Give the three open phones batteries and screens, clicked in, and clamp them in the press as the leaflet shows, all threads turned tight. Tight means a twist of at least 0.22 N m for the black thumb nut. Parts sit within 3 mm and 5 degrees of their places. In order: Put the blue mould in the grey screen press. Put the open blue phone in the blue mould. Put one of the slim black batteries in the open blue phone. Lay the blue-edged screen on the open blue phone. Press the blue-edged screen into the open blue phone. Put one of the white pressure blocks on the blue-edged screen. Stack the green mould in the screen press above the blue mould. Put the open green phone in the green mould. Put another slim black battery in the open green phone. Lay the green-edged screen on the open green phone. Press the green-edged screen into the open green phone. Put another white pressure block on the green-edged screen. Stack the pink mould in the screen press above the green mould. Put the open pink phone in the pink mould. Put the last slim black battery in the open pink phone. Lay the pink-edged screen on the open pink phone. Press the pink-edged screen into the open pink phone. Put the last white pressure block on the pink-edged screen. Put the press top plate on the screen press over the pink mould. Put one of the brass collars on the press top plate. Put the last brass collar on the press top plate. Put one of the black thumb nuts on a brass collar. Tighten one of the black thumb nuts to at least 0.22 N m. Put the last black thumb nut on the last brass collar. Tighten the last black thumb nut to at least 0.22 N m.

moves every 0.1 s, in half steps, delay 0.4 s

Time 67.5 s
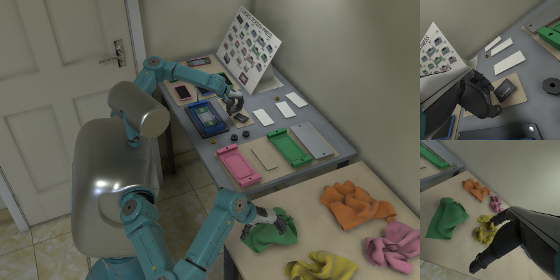C543 R534781449500600500597500523096t515488623i521606624m504606625e469764390 L522815640500600499431499428037t515480624i521428625m504427625e436764648

hold
L499502502
L498516504
L498532504t500501500
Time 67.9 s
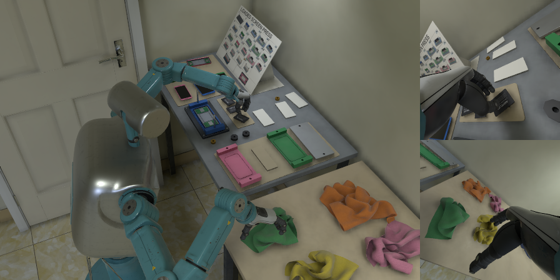C543 R534781449500600500597500523096t515488623i521606624m504606625e469764390 L528816639500600500436500423026t516472623i521432624m504429625e443764645

L499536502
L500530500
L500516500
hold
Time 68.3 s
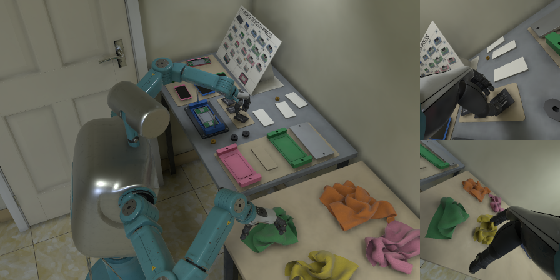C543 R534781449500600500597500523096t515488623i521606624m504606625e469764390 L528817640500600500436500423033t515477624i521428625m504429625e443765645

hold
Lt500497500i500503500m500502500
Lt500495500i500505500m500504500
Li500505500
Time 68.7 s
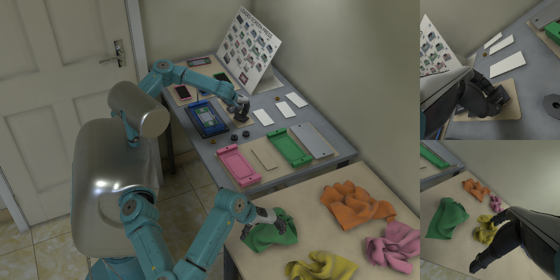C543 R534781449500600500597500523096t515488623i521606624m504606625e469764390 L528823640500600500436500423034t515478624i521428625m504429625e443767645

Lt500498500i500502500m499500500
Lt501497499i500502499m500501499
Lt501493498i500504498m500502499
Lt501489498i500507498m500505499
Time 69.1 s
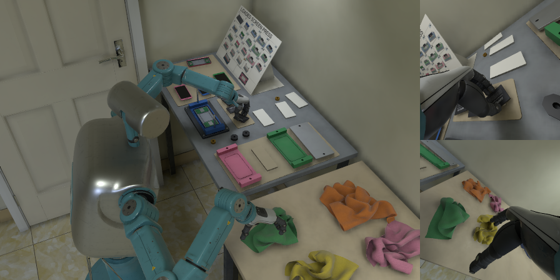C543 R534781449500600500597500523096t515488623i521606624m504606625e469764390 L528823640500600500436500423030t515476624i521431626m504430625e443767645

L500500500
L500496500
L500488500
L500480500500498500500
L499476502
L500476500500500500500
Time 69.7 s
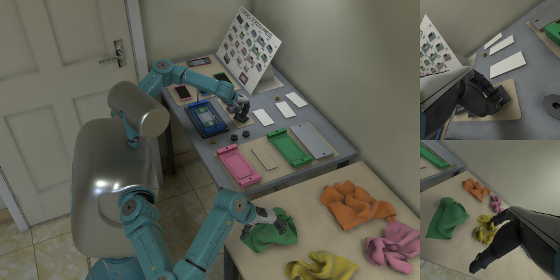C543 R534781449500600500597500523096t515488623i521606624m504606625e469764390 L528823640500600500436500423028t515474624i521433625m504430625e443767645

L500484500
hold
hold
hold
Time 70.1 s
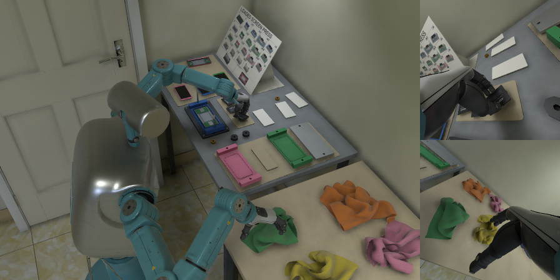C543 R534781449500600500597500523096t515488623i521606624m504606625e469764390 L528819640500600500437500423028t515475625i521433625m504431625e443766645

L479498501500506500500
L457496501500514500500
L443496503500518500500e435498523
L438496503500520500500
L436494502500522500500
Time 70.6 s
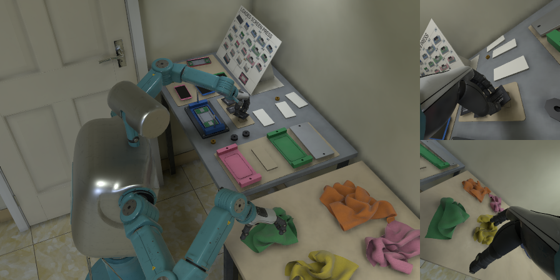C543 R534781449500600500597500523096t515488623i521606624m504606625e469764390 L528817640500600500437500423028t515475625i521433625m504431625e443765645

L435494501500524500500
L434496503500522500500
L434498503499522502500
L436498502499522502500
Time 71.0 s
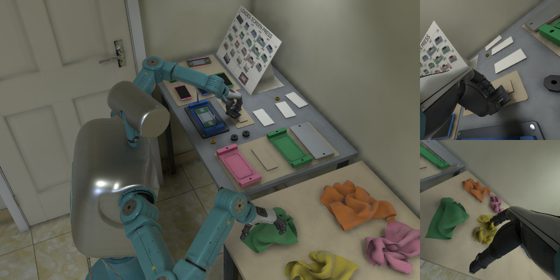C543 R534781449500600500597500523096t515488623i521606624m504606625e469764390 L517817641500600500428501431028t515475625i521433625m504431625e430765650

L436500502500522500500
L438502503498520499500
L445502502497518501500
L463508502499514502500
